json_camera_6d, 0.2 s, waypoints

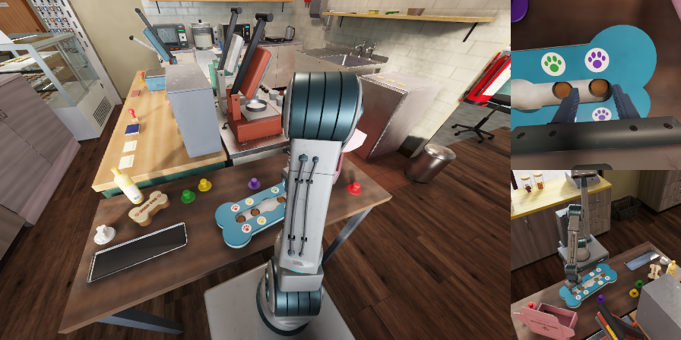R 163 75 750, 0 72 70, 88 -34 35, 49. Base. Camera 639, 0 -72 -69
{"arm": {"position": [0.163, 0.075, 0.750], "rotation": [-0.483, -0.610, 0.628, 0.876, -0.336, 0.346], "gripper": 0.049}, "base": [0.000, 0.000, 0.000]}

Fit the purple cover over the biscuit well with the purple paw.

{"arm": {"position": [0.123, 0.061, 0.750], "rotation": [-0.472, -0.611, 0.635, 0.882, -0.325, 0.342], "gripper": 0.049}, "base": [0.000, 0.000, 0.000]}
